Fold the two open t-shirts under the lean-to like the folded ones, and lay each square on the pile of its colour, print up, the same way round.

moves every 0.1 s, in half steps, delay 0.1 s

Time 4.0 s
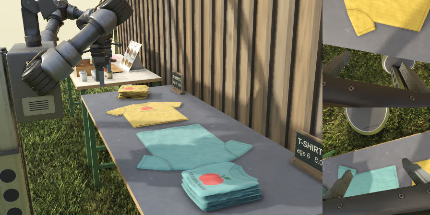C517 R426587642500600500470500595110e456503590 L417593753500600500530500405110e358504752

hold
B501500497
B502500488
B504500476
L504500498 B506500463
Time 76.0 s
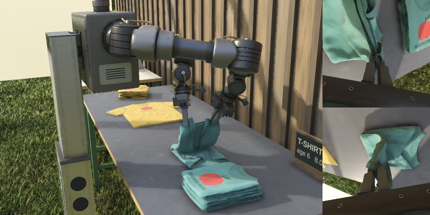C517 R550625604463586535528547416008e562542523 L521625594506594466485467407008e513550677

R494498537502490499500 L496498528500490500500 B500500476
R495500539502490499500 L496498528500490500500 B500500477
R494500537500492500500 L496500528500490500500 B500500478
R492500538500492500500 L497502529500492500500 B500500480
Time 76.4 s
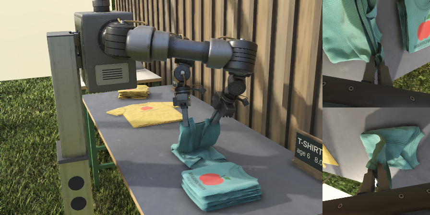C517 R550625603463586536528547416008e559542523 L521624594506594466485467407008e517551677

R494500537500492500500 L496500528500492500500 B500500481
R495500535500492500500 L496500528500492500500 B500500484
R495498530500492500500 L497500523500492500500e492510523 B500500486
R495498528500492500500 L498500520500494500500e488526523 B500500488
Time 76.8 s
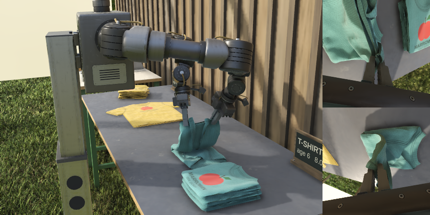C517 R550625604462586535529547416008e556542525 L521624595506594466486467407008e520551678

R495498524500494500500 L499500518500494500500e486532519 B500500491
R498500520 L498498516e488524514 B500500494
R498500516500496500500 L497500512500496500500
R497500514 L499500509
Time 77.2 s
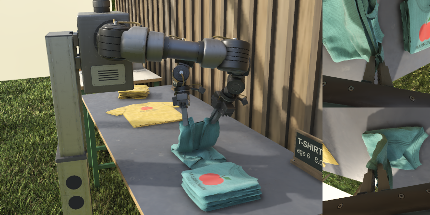C517 R549625606461586534530547417008e555542528 L521624596507594466487467406008e520556679

R498498510 L499500507500498500500
R497500508500498500500 L498500505
L499500503
R500500500
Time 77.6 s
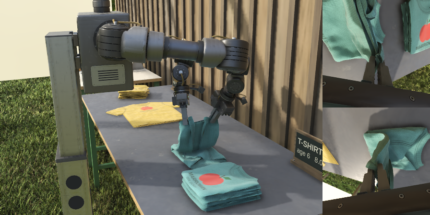C517 R549624608461586534531547417008e555542530 L520624597507594466488467406008e520557680

hold
hold
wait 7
R500502500e499498503 L500502500e498500501
Re498494505 Le494498501
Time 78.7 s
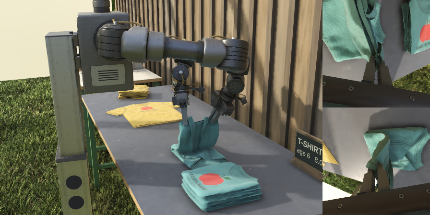C517 R549625608461586534531547417008e555542530 L520625597507594466488467406008e520557681

Re496490506 Le492494501
Re497488508 Le490492502
Re495488509 Le488492503
Re495484509 Le486490504
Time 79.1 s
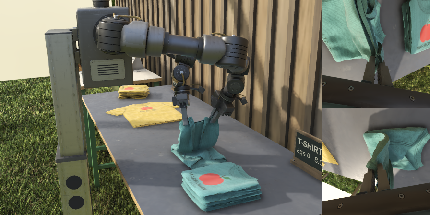C517 R549625608461586534531547417008e554540531 L520625597507594466488467406008e518555681

Re494484511 Le486490502
R498500501e493486509 Le487490501
Re495486509 L500498500e487488501
Re496488506 Le490490502
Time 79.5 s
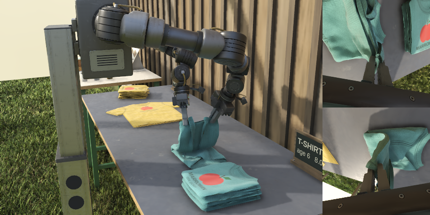C517 R549625608461586534531547417008e553537533 L520625597507594466488467406008e516553681

R500498500e496490506 Le492492501
Re497494503
L500498500
hold
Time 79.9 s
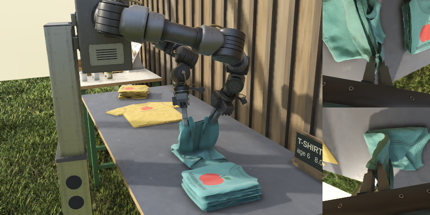C517 R549625608461586534531547417008e552535535 L520625598507594466488467406008e514552681

hold
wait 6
R498498501 L498498501
R496488510501502497500 L496488510497504503500
R492478523 L492476523494506507500
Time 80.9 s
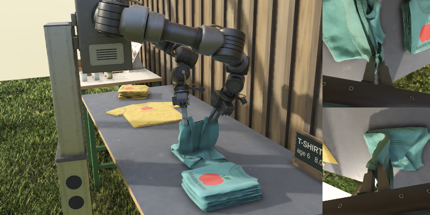C517 R549624608461586534531547417008e552534535 L520624598507594466488467406008e514551682

R486464539500502496500 L486464539494506507500
R481456552 L478458551
R476454560500502496500 L476456560
R474456566 L474458566498502501500
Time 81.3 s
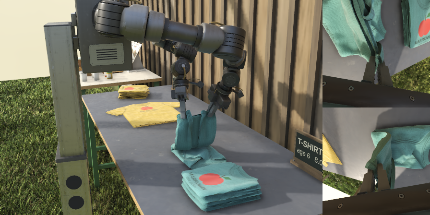C517 R547618615464586535531546417008e553532537 L518618604503593463486464408008e513548690

R472462573500502496500 L472464573499502503500
R470470578 L470470578
R470484578498502496500 L470482578e460474574
R471492575 L471494575499502503500
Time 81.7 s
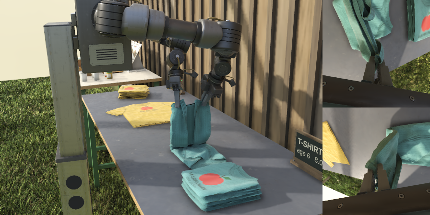C517 R540610631466587535532545417008e551528552 L512610621502593462486463408008e505541709

R472502568501502497500 L474504566
R477510558500502496500 L477512558
R483514546 L480514545501502502500
R487510536500500496500 L485512537
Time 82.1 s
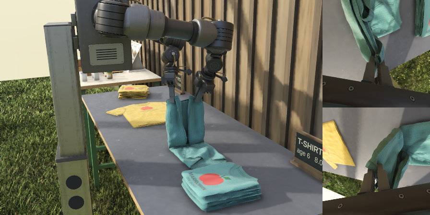C517 R535611645469588535532544416008e547530564 L506611635500592462486462408008e495540721

R492506521 L492508521
hold
hold
hold
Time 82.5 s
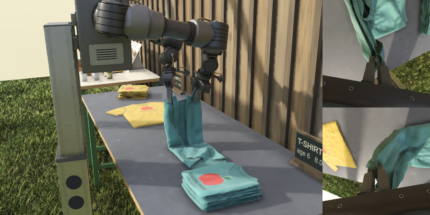C517 R534612649470589535532544416008e545530567 L505612638500592462485462409008e492540723

R501500497
hold
R499500498
hold
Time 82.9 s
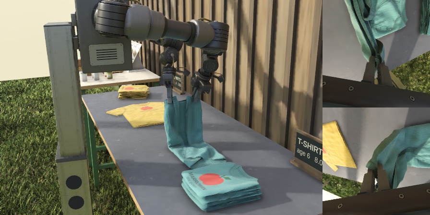C517 R534612649470589535532544416008e545530567 L505612638500593462485463408008e492540723

hold
hold
R505502487 L505500487
R511504474 L510502472
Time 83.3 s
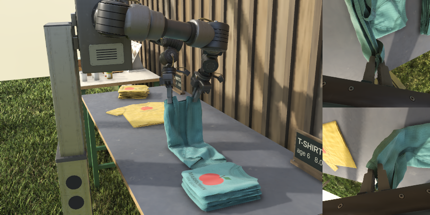C517 R534612648470589535532544416008e546530566 L505612638500593462485463408008e493541722

R518512455503500503500 L516510456
R521520443504500505500 L521520443
R526536433506500504500 L526534433503494501500
R527546430506500504500 L528546427505488502500
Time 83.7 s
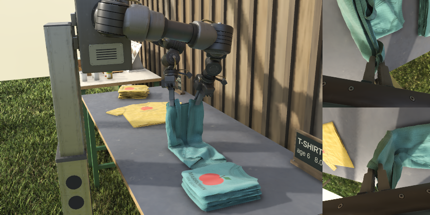C517 R537615639469588537532546417008e549534555 L509615629500593462486463408008e500545712

R529560425506500504500 L527560426508484503500e545540411
R527568426507498506500 L527568426510484502500
R527574426507498506500 L529572425510484502500
R529574425506500504500 L529572425509484501500
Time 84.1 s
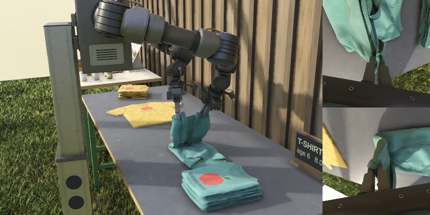C517 R543628624465585540531551420008e549542542 L514628614501595468496468405008e508554693

R529574425505500502500 L527574426509484501500
R527572426508500503500 L526572428509482501500
R527568430508500503500 L527566430507482501500
R526564433506498504500 L526562433509484501500e503526405
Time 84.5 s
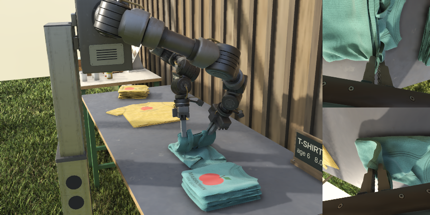C517 R549643609463582544529556422008e547550533 L520643598503597474508474404008e510563673

R524556440505498502500 L525556437509484501500e501518406
R520546446505500502500 L522544445508484499500e491522417
R516534456506500504500 L516532456508484499500e480530432
R512524467506500504500 L510522467506484499500e479528446
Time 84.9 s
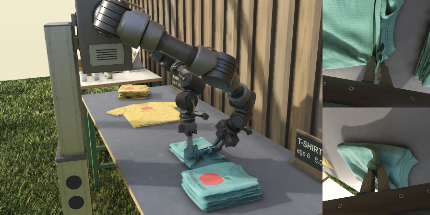C517 R554654596461579547529560425008e544556532 L525654586505598481519480404008e508568655

R506510484 L505510485504490500500e486516471
hold
L500500500
hold
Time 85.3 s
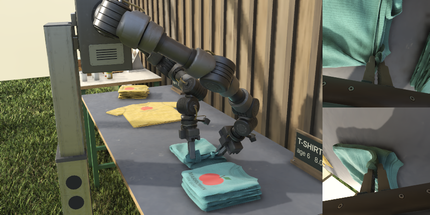C517 R555656593460577549528562426008e543557531 L526656583506599484525483405008e506570651

hold
hold
R500500500
R500500500500498500500
